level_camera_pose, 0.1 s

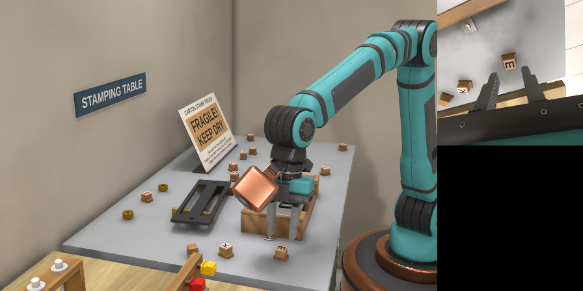R 129 462 886, -6 99 -13, 91 0 -42, 37. Camera 527, 0 29 96, 100 1 0
R532616472494599487591500458037

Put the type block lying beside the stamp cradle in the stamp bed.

R532617472495599490590500457037
